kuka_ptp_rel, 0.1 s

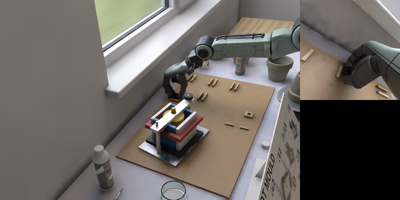R joints 0 20 61 -9 -44 15, 716 -10 784, 2 -1 -100, 98 -19 2, 25, tips 20 33 149, 31 79 150, 8 76 150, -14 49 80. Torso joints 753. Camera 320 1020 1478, 38 -75 -55, -91 -41 -7

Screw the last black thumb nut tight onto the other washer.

PTP_REL {A1 0.15, A2 0.10, A3 -0.24, A4 0.57, A5 0.25, A6 -0.89}
GRIP(20.7)
